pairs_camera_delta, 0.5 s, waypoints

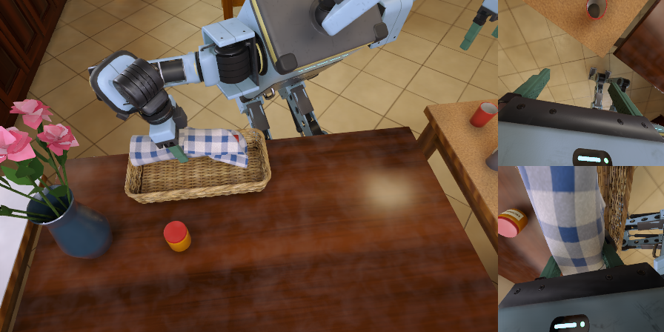R -163 -49 764, 23 52 82, -12 -82 56, 62. L 630 -345 837, 2 56 83, -90 38 -24, 110. Base. Camera 760, -2 -56 -83

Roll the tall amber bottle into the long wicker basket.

R: position x=-1 y=-1 z=-1 rotation rx=+0.0 ry=-0.1 rz=+0.1 grip=-10 | L: position x=+0 y=+0 z=+1 | base forward=+0 left=+0 turn_left=+0.0
